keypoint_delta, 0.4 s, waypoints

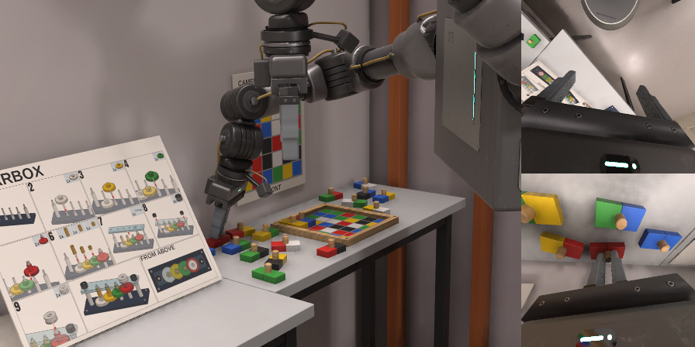R -110 509 1609, -29 95 10, -32 0 -95, 12. L 33 209 1055, 0 100 0, 0 0 -100, 110. Base. Camera 539, -1 23 97, 100 3 0

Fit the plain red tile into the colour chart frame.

R505469502496500488504500510 L500500500 B500500500
